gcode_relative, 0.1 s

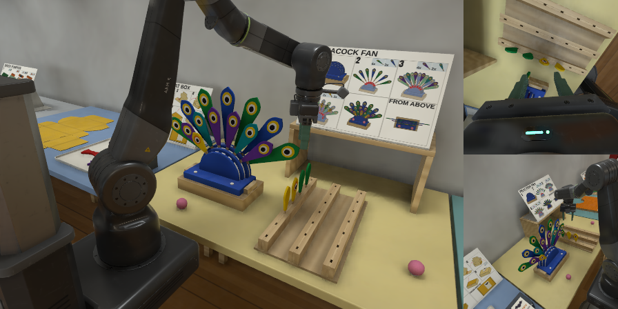R 489 -254 253, 7 1 -100, -91 -41 -7, 54. Base. Camera -319 -504 557, 79 47 -40, 53 -85 3

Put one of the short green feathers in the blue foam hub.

G91 G1 X12.9 Y-3.5 Z-20.5 A3.0 B1.8 C-5.2 S54.2
